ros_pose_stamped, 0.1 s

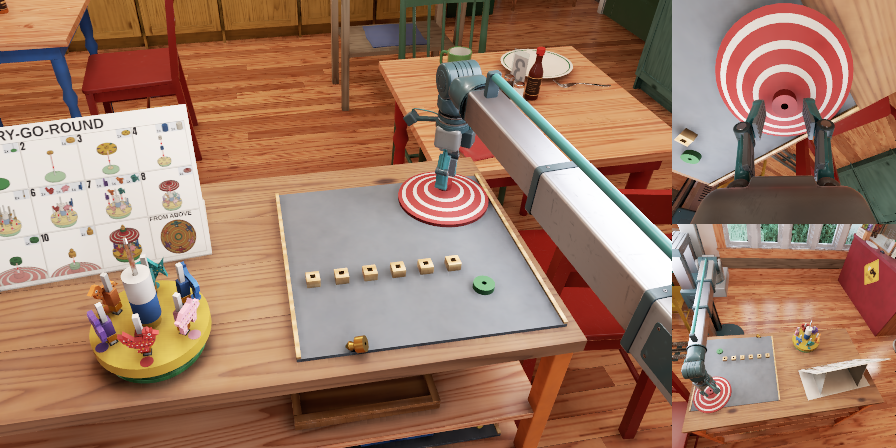R 112 -929 921, 0 0 -100, -62 -79 0, 46. Base. Camera 526 73 1649, -13 -77 -63, -98 18 -1
pose: {position: {x: 0.1116, y: -0.9289, z: 0.9213}, orientation: {x: 0.946, y: -0.325, z: 0.000, w: 0.002}}
gripper: {position: 0.0458}
base: {forward: 0.0000, left: 0.0000, turn_left: 0.000}

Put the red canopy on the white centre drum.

pose: {position: {x: 0.1116, y: -0.9290, z: 0.9069}, orientation: {x: 0.946, y: -0.325, z: 0.001, w: 0.002}}
base: {forward: -0.0002, left: 0.0000, turn_left: 0.000}
